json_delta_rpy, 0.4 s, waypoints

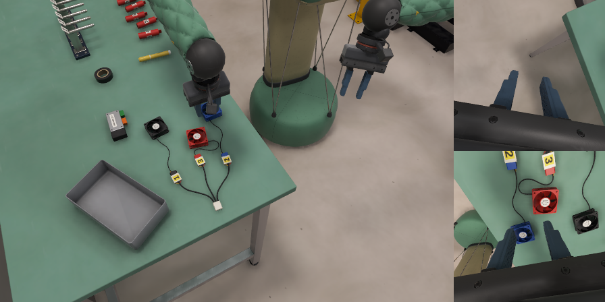R 609 -666 997, -15 -1 -99, 8 -100 0, 42. L 704 -278 1019, 33 -30 -90, -47 -87 12, 34. Camera 1214 -788 1720, -53 15 -84, 32 95 -3

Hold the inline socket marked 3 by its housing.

{"right": {"position": {"x": 71.8, "y": -46.8, "z": -66.3}, "rotation": {"roll": -0.2, "pitch": 2.9, "yaw": 2.5}}, "left": {"position": {"x": -8.6, "y": -148.5, "z": -31.1}, "rotation": {"roll": -6.3, "pitch": -15.6, "yaw": -15.6}}}
